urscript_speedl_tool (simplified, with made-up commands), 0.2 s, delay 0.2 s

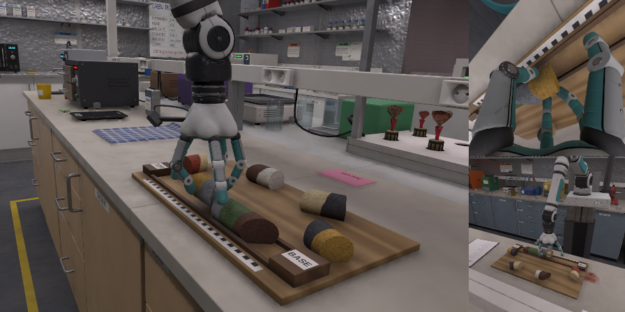R -36 220 644, 3 100 -1, 85 -2 52, 42, tips 0 -35 146, 89 -29 145, 15 21 145, -15 22 145, -110 -36 130. Camera 275, 1 25 97, 100 -4 0

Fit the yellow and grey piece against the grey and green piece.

speedl(in_tool([-0.005, -0.002, 0.026, 0.00, 0.00, 0.00]), a=5)
rq_move(212)
set_thumb([0.000, 0.000, 0.000])
set_index([0.000, 0.000, 0.000])
set_middle([0.000, 0.000, 0.000])
set_ring([0.000, 0.000, 0.000])
set_little([0.000, 0.000, 0.000])
